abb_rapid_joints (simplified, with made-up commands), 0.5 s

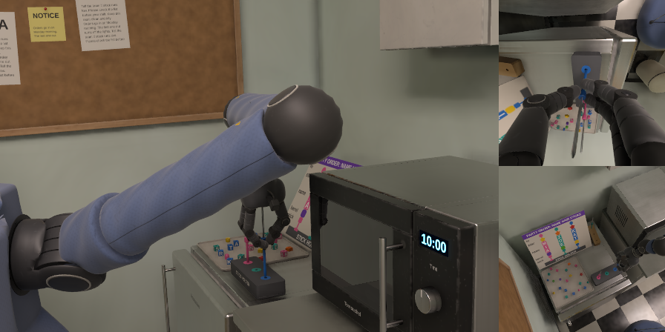R joints 46 130 -33 136 -66 25 13, 381 -620 148, 30 0 -95, -28 96 -9, 1, tips 0 -13 176, 15 7 176, -15 14 179. Torso joints 481. Base. Camera -1040 -617 597, 98 2 -18, 1 -100 -5
MoveAbsJ [46.1,130.1,-32.7,135.5,-65.6,24.5,12.9], v10, fine, tool0;
g_MoveTo 1.4;
Set_thumb [0.0,-13.1,176.4];
Set_index [15.2,7.2,176.3];
Set_middle [-15.2,14.3,178.5];
Set_torso [480.7];
Set_base [0.0,0.0,0.0];

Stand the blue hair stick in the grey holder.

MoveAbsJ [46.2,129.9,-33.2,135.7,-65.5,24.1,12.9], v10, fine, tool0;
g_MoveTo 0.0;
Set_thumb [0.0,-7.2,173.8];
Set_index [15.2,7.4,176.8];
Set_middle [-15.2,5.9,175.4];
